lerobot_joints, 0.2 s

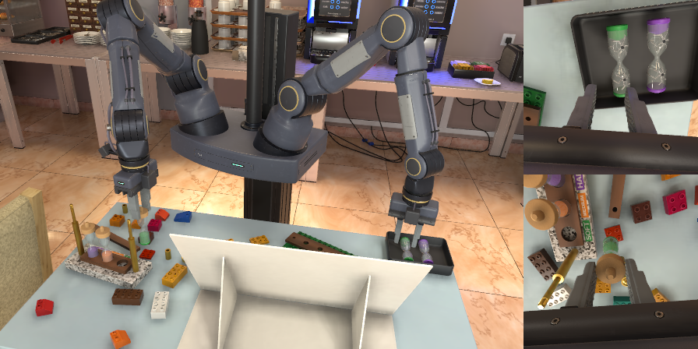R joints -17 55 6 86 -30 51 -54, 505 -25 149, 0 0 -100, -99 -12 0, 32. L joints 72 30 0 106 -15 26 -53, 185 570 71, 0 0 -100, -10 99 0, 32. Torso joints 526. Base. Camera 1158 632 742, -78 -39 -48, -46 89 3
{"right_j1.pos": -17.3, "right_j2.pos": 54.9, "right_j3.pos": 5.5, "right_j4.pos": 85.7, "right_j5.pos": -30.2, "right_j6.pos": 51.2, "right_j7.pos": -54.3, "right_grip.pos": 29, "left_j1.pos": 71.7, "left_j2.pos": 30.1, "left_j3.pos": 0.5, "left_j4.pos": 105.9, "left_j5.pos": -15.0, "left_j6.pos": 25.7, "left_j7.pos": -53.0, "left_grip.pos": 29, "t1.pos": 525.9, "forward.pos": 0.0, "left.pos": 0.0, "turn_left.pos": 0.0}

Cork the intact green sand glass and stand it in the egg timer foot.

{"right_j1.pos": -15.1, "right_j2.pos": 55.6, "right_j3.pos": 5.7, "right_j4.pos": 82.1, "right_j5.pos": -30.2, "right_j6.pos": 53.0, "right_j7.pos": -57.4, "right_grip.pos": 0, "left_j1.pos": 69.9, "left_j2.pos": 28.1, "left_j3.pos": 2.9, "left_j4.pos": 111.2, "left_j5.pos": -22.6, "left_j6.pos": 23.8, "left_j7.pos": -63.2, "left_grip.pos": 54, "t1.pos": 525.8, "forward.pos": 0.0, "left.pos": -0.1, "turn_left.pos": 0.0}
